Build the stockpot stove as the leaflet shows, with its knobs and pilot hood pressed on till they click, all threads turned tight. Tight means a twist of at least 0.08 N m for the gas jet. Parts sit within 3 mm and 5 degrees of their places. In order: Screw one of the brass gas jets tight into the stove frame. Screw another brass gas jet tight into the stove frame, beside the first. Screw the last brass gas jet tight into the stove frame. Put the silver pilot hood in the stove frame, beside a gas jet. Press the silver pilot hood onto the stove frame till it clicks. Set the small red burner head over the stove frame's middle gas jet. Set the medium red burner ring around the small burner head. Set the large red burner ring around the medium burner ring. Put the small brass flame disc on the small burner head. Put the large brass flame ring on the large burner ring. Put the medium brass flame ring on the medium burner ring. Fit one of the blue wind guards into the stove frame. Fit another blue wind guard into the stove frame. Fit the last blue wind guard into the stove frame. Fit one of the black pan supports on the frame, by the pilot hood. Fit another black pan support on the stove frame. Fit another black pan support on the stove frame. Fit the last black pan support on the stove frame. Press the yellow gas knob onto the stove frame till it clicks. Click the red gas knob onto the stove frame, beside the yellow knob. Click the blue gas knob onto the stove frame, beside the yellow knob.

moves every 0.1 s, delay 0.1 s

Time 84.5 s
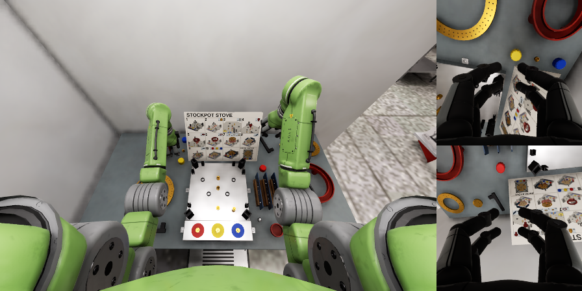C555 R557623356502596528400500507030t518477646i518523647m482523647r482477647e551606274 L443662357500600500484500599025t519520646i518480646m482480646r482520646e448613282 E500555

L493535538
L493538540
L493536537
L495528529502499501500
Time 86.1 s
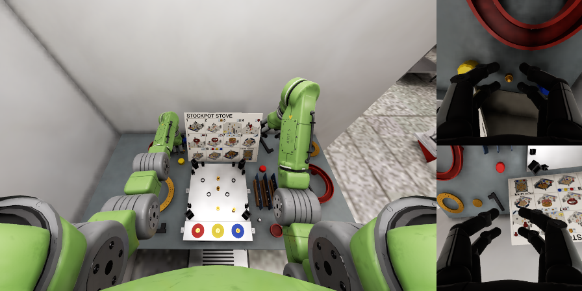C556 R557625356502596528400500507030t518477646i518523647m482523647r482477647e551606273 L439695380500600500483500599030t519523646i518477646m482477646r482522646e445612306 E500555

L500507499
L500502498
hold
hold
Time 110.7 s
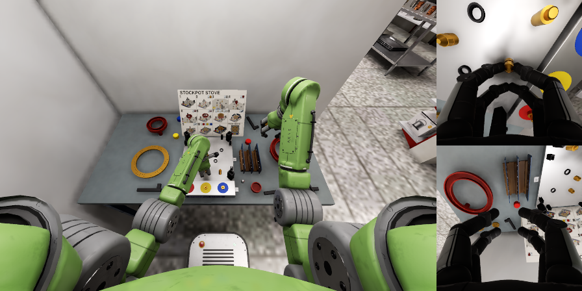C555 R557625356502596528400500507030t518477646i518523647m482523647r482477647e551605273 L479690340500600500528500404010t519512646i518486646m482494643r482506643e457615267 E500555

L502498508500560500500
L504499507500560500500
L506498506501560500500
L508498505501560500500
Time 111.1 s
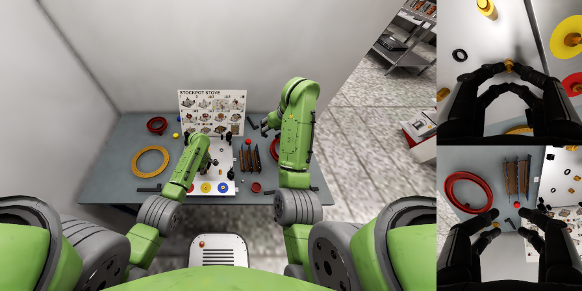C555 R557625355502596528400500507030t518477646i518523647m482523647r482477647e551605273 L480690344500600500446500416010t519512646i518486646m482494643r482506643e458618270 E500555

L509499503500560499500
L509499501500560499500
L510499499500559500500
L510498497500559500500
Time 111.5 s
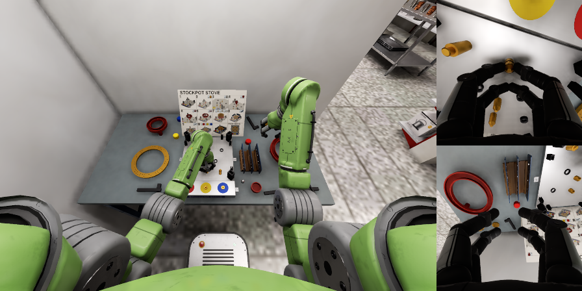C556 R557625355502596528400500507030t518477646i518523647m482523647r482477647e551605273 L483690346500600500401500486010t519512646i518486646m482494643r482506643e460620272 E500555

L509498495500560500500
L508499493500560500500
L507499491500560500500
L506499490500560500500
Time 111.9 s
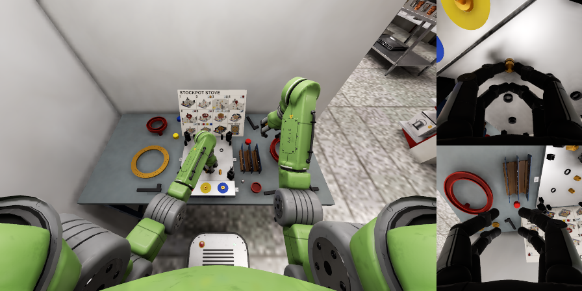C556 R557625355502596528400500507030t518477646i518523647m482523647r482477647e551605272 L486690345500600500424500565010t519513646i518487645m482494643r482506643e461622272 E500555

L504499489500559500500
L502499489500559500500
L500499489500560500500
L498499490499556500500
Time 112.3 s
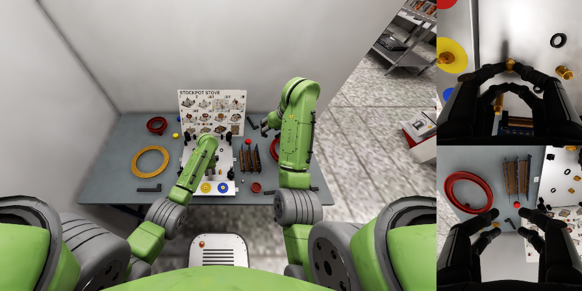C556 R557625355502596528400500507030t518477646i518523647m482523647r482477647e551605272 L488690342500600500499500600010t519513646i518487645m482494643r482506643e460625269 E500555

L498499493499536500500
L499499496500514500500t499485493i500518492r500488494
hold
hold
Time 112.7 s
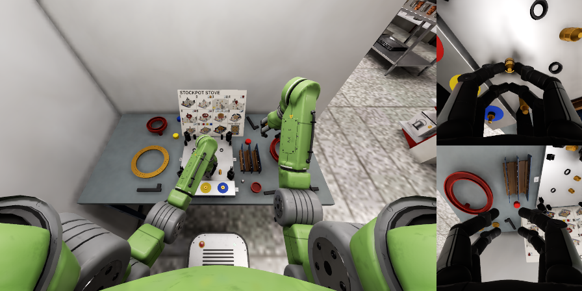C555 R557625355502596528400500507030t518477646i518523647m482523647r482477647e551605273 L487690339500600500550500587010t519513646i518487645m482494643r482506643e460627267 E500555

L501498498500497500500t500488495i500514494m500509496r500491496
L501498499500494500500t500496499i500505499m500503499r500497499
L501499500500485500500t500501500i500499500m500499500r500501500
L501499502500474500500t500501500r500501500
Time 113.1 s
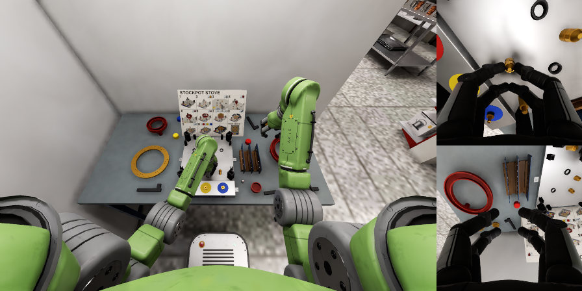C556 R557625355502596528400500507030t518477646i518523647m482523647r482477647e551605272 L487690339500600500548500588011t518513646i518487646m482494643r482506643e460627267 E500555

L501499505500458500500t500502500i500498500m500499500r500502500
L500500507500446500500i500498500m500498500r500502500
L498500508500440500500t500503499i500496500m500496500r500504500
L496500508500439500500t500503499i500498500r500503500
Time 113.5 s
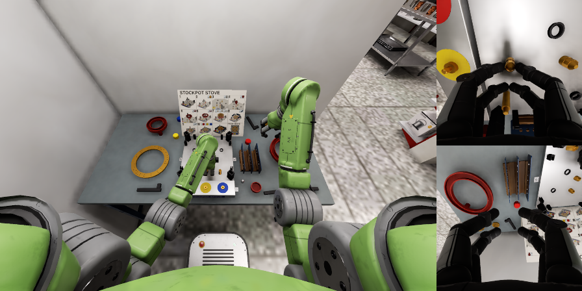C555 R557625356502596528400500507030t518477646i518523647m482523647r482477647e551605273 L488690342500600500495500600016t518517647i518485646m482492643r482508644e460625270 E500555

L495499507500438500500
L493499506500438500500t500501500i500499500m500495501r500506501
L492499504500439500500i500498500m500493502r500507502
L491499502500439500500m500493502r500507502
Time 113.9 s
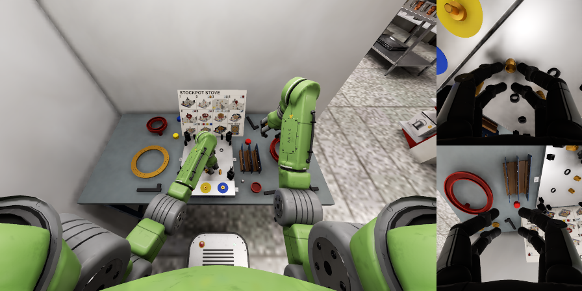C555 R557625356502596528400500507030t518477646i518523647m482523647r482477647e551605273 L486690345500600500420500560021t518520646i518483646m482488644r482512644e460621272 E500555

L491499500500439500500t500500501m500495502r500505502
L490499499500438500500
L491500496500439500500m500498501
L492500494500439500500
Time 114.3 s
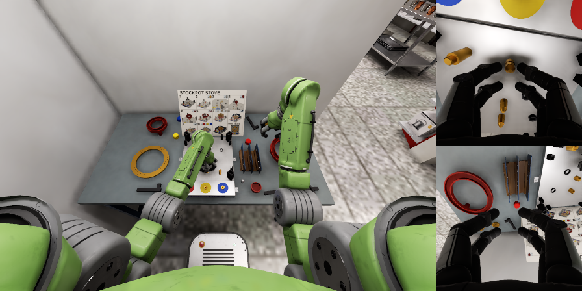C555 R557625356502596528400500507030t518477646i518523647m482523647r482477647e551605273 L482690346500600500403500477023t518520647i518481646m482481646r482519646e459618273 E500555

L493499493500439500500
L494499492500438500500
L496500491500438500500
L497500490500439500500
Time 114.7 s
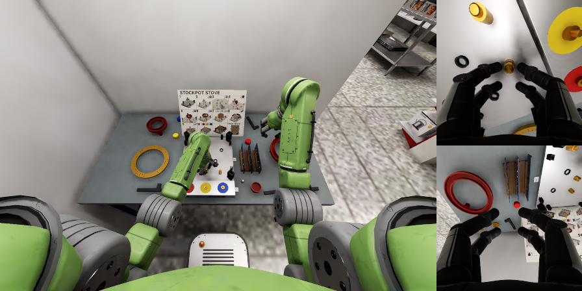C555 R557625356502596528400500507030t518477646i518523647m482523647r482477647e551605273 L480690344500600500455500411023t518520647i518481646m482480646r482519646e458616270 E500555

L500499490500439500500
L502499490500439500500
L504499491500438500500
L505499492500439500500
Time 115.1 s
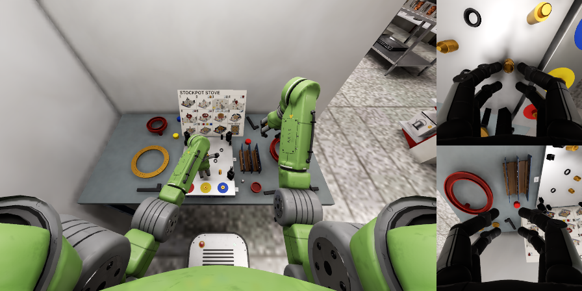C555 R557625356502596528400500507030t518477646i518523647m482523647r482477647e551605273 L480690340500600500540500408023t518520647i518481646m482480646r482519646e457613267 E500555

L507500493500439500500
L508500494500439500500
L509500497500438500500
L509499499500442500500
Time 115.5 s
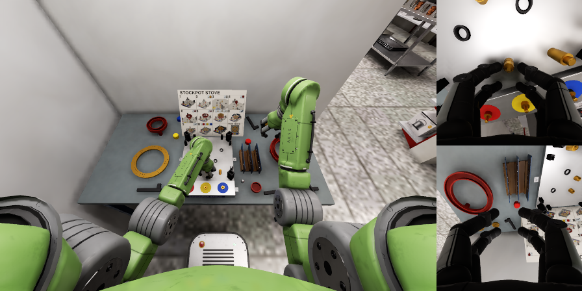C555 R557625356502596528400500507030t518477646i518523647m482523647r482477647e551605273 L482690337500600500596500471023t518520647i518481646m482480646r482519646e458610266 E500555

L506499499500463500500
L502499499500485500500
hold
hold
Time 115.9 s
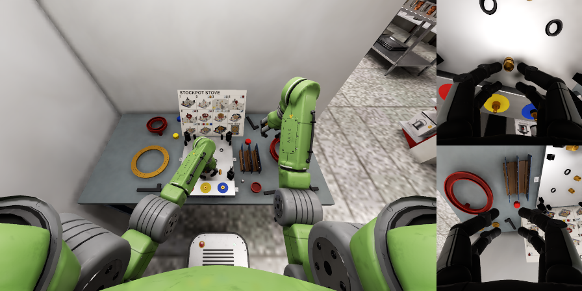C555 R557625356502596528400500507030t518477646i518523647m482523647r482477647e551605273 L485690337499600500596501526023t518520647i518481646m482480646r482519646e459607267 E500555

hold
hold
L499500499
L499500498
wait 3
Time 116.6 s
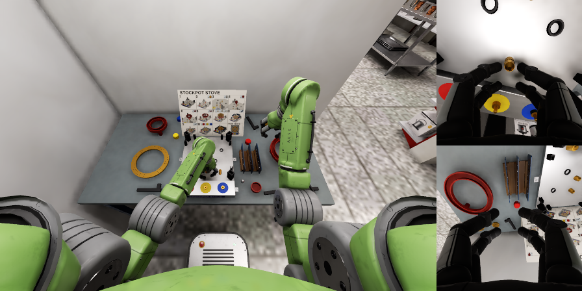C555 R557625356502596528400500507030t518477646i518523647m482523647r482477647e551605273 L485690337499600500597500526023t518520647i518481646m482480646r482519646e459607267 E500555

L499499500500501500500t500494499i500504500m500505500r500496500
L499499501500502500500e500503501
L499500501500502500500t500495500m500505500r500495500
L500500500500502500500t500496500i500504500m500505500r500495500
Lt500501500i500504500m500504500r500495500
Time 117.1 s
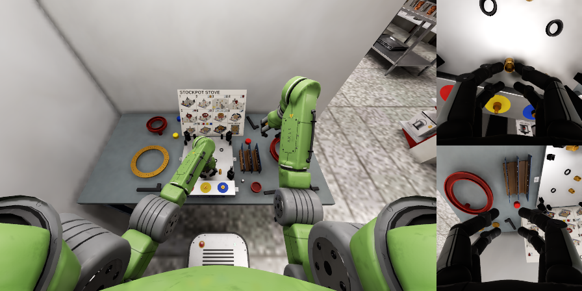C555 R557624356502596528400500507030t518477646i518523647m482523647r482477647e551605273 L484690338499600500597501524014t518514647i518484646m482485646r482515646e459608267 E500555

L500499499500501499500t500499500i500501500m500501500r500499500
L499499499500503499500t500494498i500508497m500507497r500493497
L499499499500507500500t500488495i500516493m500514493r500486493
L497499498500520500500t500485493i500521490m500519491r500482491
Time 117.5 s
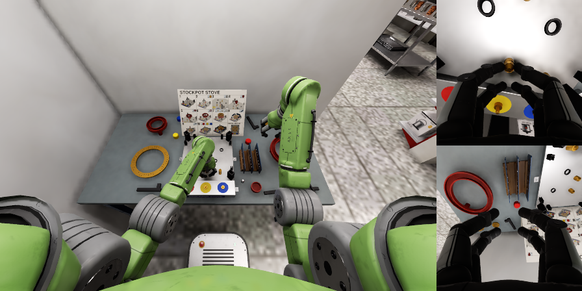C555 R557624356502596528400500507030t518477646i518523647m482523647r482477647e551605273 L484689338500600500598500520012t518513647i518485646m482491645r482509645e459608267 E500555

L494499497501535500500m500514493
L492499498501548500500t500486494i500521491r500487494
L491499500500556500500
L492499502500559500500
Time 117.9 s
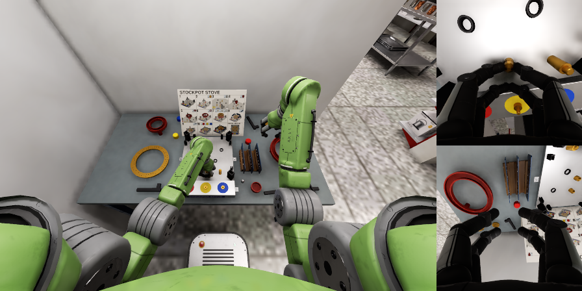C556 R557624356502596528400500507030t518477646i518523647m482523647r482477647e551605273 L482690337500600500597500477010t519512646i518486646m482495643r482506643e458609265 E500555

L493499504500560500500
L494499506500560500500
L496499507500560500500
L498499507500560500500
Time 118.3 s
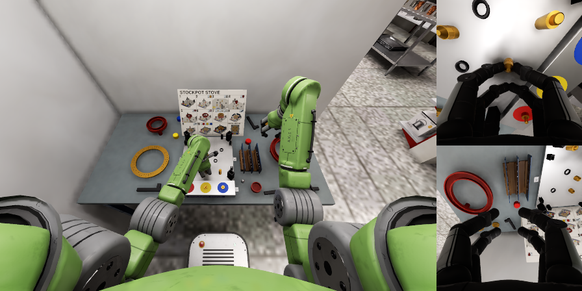C555 R557624356502596528400500507030t518477646i518523647m482523647r482477647e551605273 L479690340500600500538500407010t519511646i518486646m482495643r482506643e458612267 E500555

L500499508500560500500
L503499507500560499500
L504499507500560499500
L506499506501560499500
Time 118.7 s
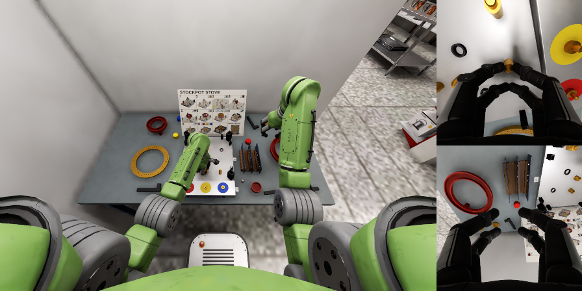C556 R557624355502596528400500507030t518477646i518523647m482523647r482477647e551605273 L479690343500600500455500411010t518511646i518486646m482495643r482506643e458614270 E500555

L508499504501560500500
L509499502500560500500
L510499501500560500500
L510499499500560500500
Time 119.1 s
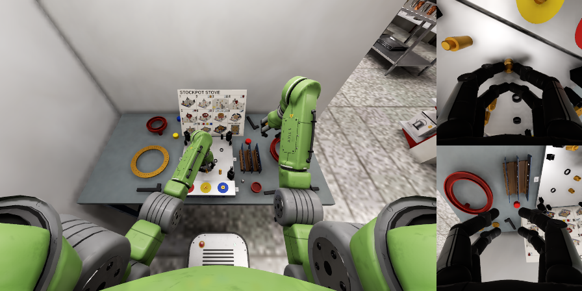C556 R557624355502596528400500507030t518477646i518523647m482523647r482477647e551605273 L482690346500600500406500465010t518512646i518486646m482495643r482506643e459617272 E500555

L510499496500560500500
L510499494500560500500
L509499492500560499500
L507499491500560499500
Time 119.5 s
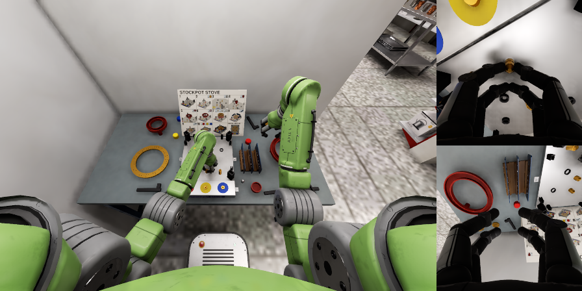C556 R557624355502596528400500507030t518477646i518523647m482523647r482477647e551605272 L485690345500600500412500547010t518513647i518487646m482495643r482506643e460619272 E500555

L506500490500560500500
L504499489500560500500
L502499488500559500500
L500499488500559500500
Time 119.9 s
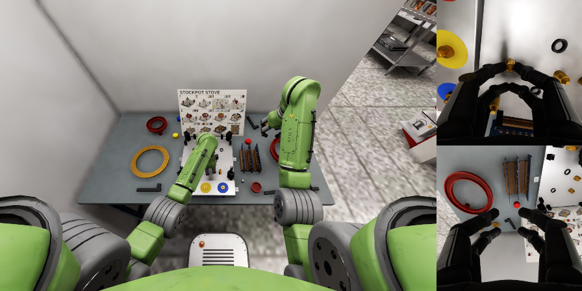C556 R557624355502596528400500507030t518477646i518523647m482523647r482477647e551605273 L488690342500600500489500599010t518513647i518488646m482495643r482506643e460622270 E500555

L498500489500556500500
L498500492500536500500
L499499495500514500500
Le501514502
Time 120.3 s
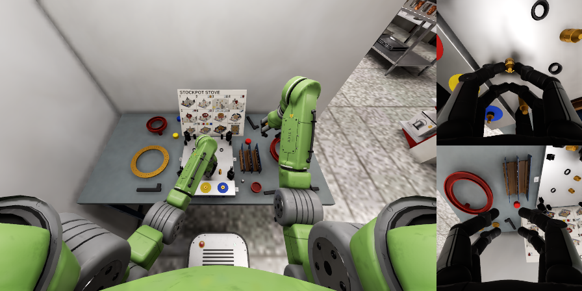C556 R557624355502596528400500507030t518477646i518523647m482523647r482477647e551605273 L487690339500600500548500588010t519513647i518488646m482495643r482506643e459625267 E500555

Lt500484493i500518492
hold
Lt500488495i500514494m500510496r500490496
L501499498500498500500t500496498i500505498m500503498r500497498
L501499498500494500500t500501500i500499500m500499500r500501500
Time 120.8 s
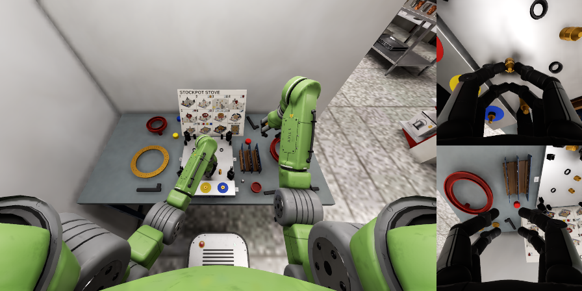C556 R557624355502596528400500507030t518477646i518523647m482523647r482477647e551605272 L487690339500600500550500586010t519513647i518487646m482495643r482506643e459626267 E500555

L501499500500485500500t500501500i500499500r500501500
L501500502500474500500t500501500i500498500m500499500r500502500
L501500505499460500500t500501500i500497500m500498500r500502500
L500500507499449500500t500505500i500495500m500493501r500507501
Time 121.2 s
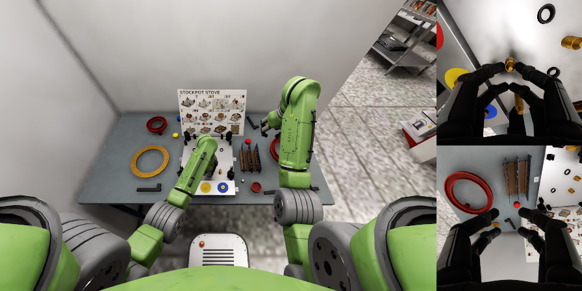C555 R557624356502596528400500507030t518477646i518523647m482523647r482477647e551605273 L488690340500600500538500593014t519516647i518486646m482493644r482507644e460625268 E500555

L499499508500444501500t500505499m500491502r500509502
L497499507500443501500i500497500m500491502r500509502
L496499506500442500500t500500499i500498500
L494500505500442500500m500496501r500504501
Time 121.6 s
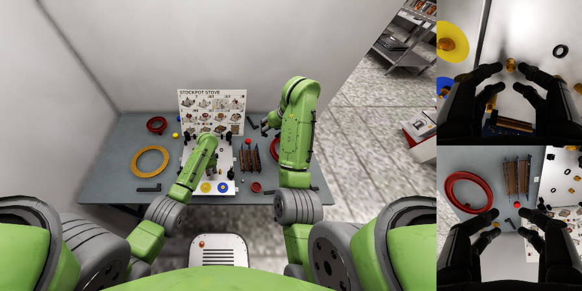C555 R557624356502596528400500507030t518477646i518523647m482523647r482477647e551605273 L488690343500600500458500591024t519521647i518481646m482485645r482516645e461622271 E500555

L493499505501443500500
L492499503500443500500
L491499501500443500500
L491499500500443500500m500499500
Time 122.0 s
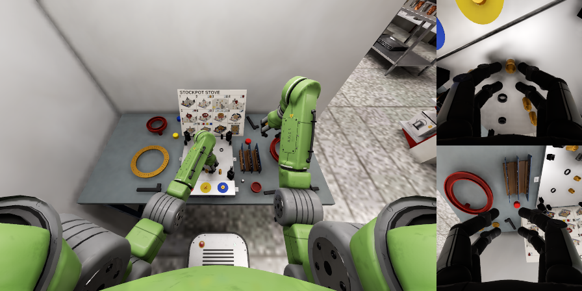C555 R557624356502596528400500507030t518477646i518523647m482523647r482477647e551605273 L485690346500600500405500531024t519520646i518480646m482481646r482519646e460619273 E500555

L491500498500443500500
L491499496500442500500
L492499494500442500500
L493499493500443500500
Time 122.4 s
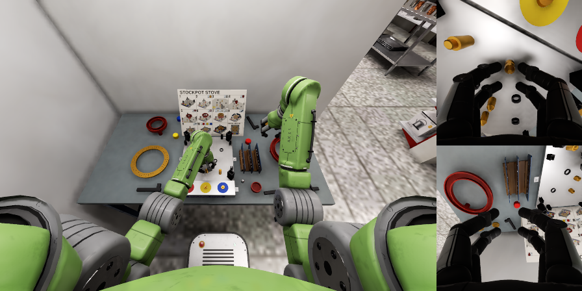C555 R557624356502596528400500507030t518477646i518523647m482523647r482477647e551605273 L481690345500600500412500452024t519520646i518480646m482480646r482519646e459616272 E500555

L495500492500443500500
L497499491500443500500
L498500490500443500500
L499500491500447500500
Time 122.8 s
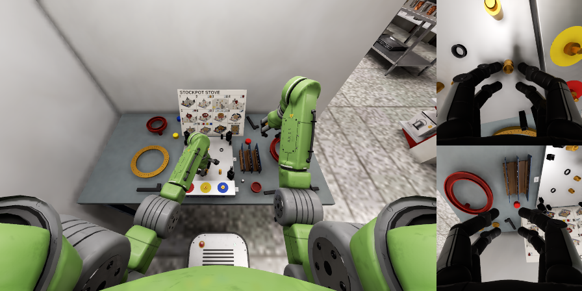C555 R557624356502596528400500507030t518477646i518523647m482523647r482477647e551605273 L479690343500600500466500406024t519520646i518480646m482480646r482519646e458614269 E500555

L500499494500465500500
hold
hold
L500500499500500500500
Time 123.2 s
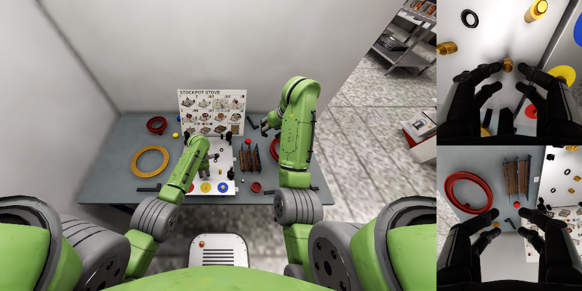C555 R557624356502596528400500507030t518477646i518523647m482523647r482477647e551605273 L479690340500600500526500403024t519520646i518480646m482480646r482519646e457612267 E500555

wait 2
L499499500500501500500t500498500i500502500m500502500r500498500
L498499501500502500500t500496500i500505500m500504500r500496500
L498499501500502500500r500496500
L499500500500502500500t500496500i500505500m500504500r500496500
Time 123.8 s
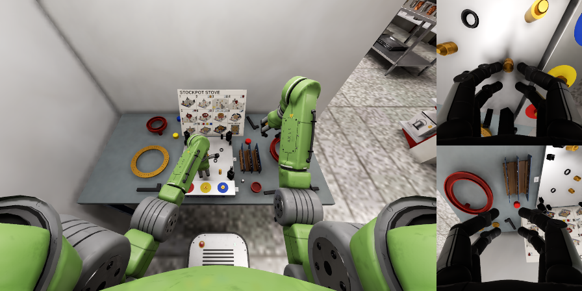C555 R557624356502596528400500507030t518477646i518523647m482523647r482477647e551605273 L479690341500600500525500403021t519519646i518482646m482482646r482518646e457612268 E500555

Lt500496500i500505500m500504500r500496500
L500499499500501500500i500501500m500504500r500496500
L500499499500503500500t500496500m500504500r500496500
L500500499500507500500t499500500i500502499m500501500r500499500
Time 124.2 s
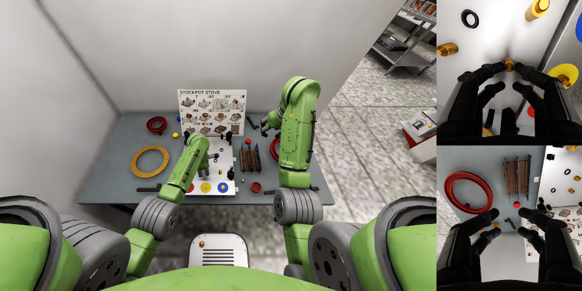C555 R557624356502596528400500507030t518477646i518523647m482523647r482477647e551605273 L479690341500600500523500403013t519514646i518485647m482486646r482513646e457612268 E500555

L500499501500520500500t500485493i500526488m500521489r500479489
L501499504500536500500t500471482i500545470m500539472r500461472
L502499506500549500500t500463473i500554453m500545459r500455459
L503499506500557499500m500542462r500458462
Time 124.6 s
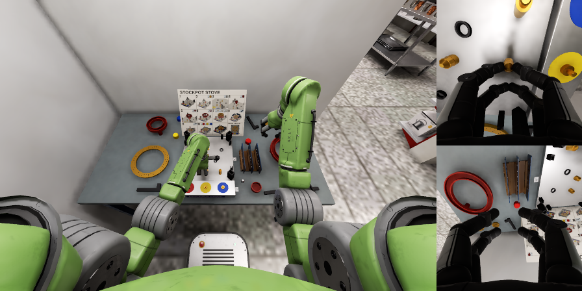C555 R557624356502596528400500507030t518477646i518523647m482523647r482477647e551605273 L479690342500600500495500400009t519511645i518486646m482495643r482505643e458613269 E500555

L505499506500560499500m500542463
L507499505501561500500
L509498503501562500500
L510499501500562500500
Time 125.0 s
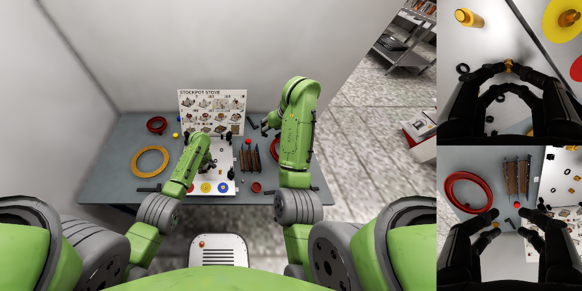C556 R557624355502596528400500507030t518477646i518523647m482523647r482477647e551605272 L480690345500600500424500436008t518511645i518487646m482496642r482504642e459615271 E500555

L510499499500561500500
L511499497500561500500
L511499495500561500500
L509499493500558500500
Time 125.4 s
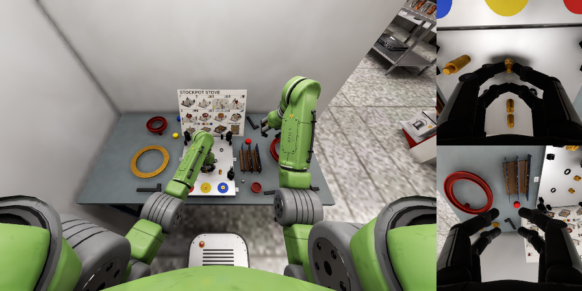C556 R557624355502596527400500507030t518477646i518523647m482523647r482477647e551605272 L483690346500600500400500506008t518511645i518487646m482496642r482504642e460618272 E500555

L506499494500537500500
L503499495499515500500
hold
hold
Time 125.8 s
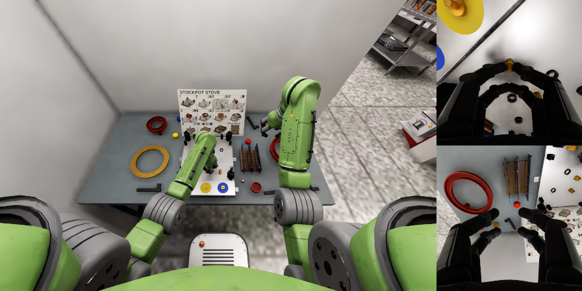C556 R557624355502596528400500507030t518477646i518523647m482523647r482477647e551605272 L486690345500600500424500565008t519512645i518488646m482496642r482504642e461620272 E500555

L501499496500510500500
L502499495500518500500
L502499495500515500500
hold
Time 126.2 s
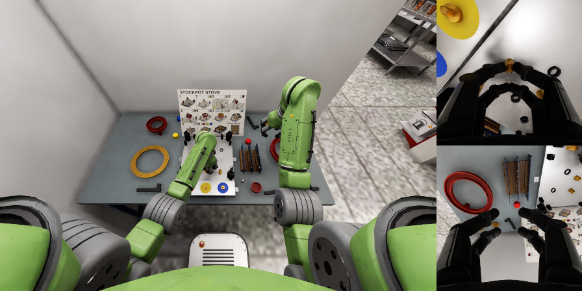C556 R557624355502596528400500507030t518477646i518523647m482523647r482477647e551605272 L487690344500600500430500572008t520512645i518488646m482496642r482504642e461620271 E500555

Li500547458
Lt498471479i500540463r500458462
Li500540464m500542464r500458463
Lt499481488i500530477m500532477r500468477
